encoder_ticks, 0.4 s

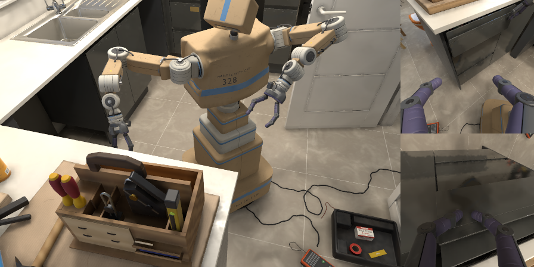R joints 88 139 -82 119 -57 9 34, 180 -636 828, 54 -12 -83, 66 68 33, 14, tips 0 -16 146, 0 15 147. L joints 122 15 -106 109 -23 3 -154, 382 -103 946, 14 -78 -61, -98 -18 0, 89, tips 0 53 146, 0 -53 147. Torso joints 338. Camera 1066 -712 1738, -64 32 -70, 48 88 -4
3049,3628,1119,3399,1403,2155,2436,14,0,-16,146,0,15,147,3442,2218,843,3290,1786,2082,293,89,0,53,146,0,-53,147,338

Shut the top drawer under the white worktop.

3069,3604,1093,3417,1445,2045,2445,14,0,-15,146,0,15,147,3442,2218,843,3290,1787,2082,293,90,0,53,146,0,-53,147,338
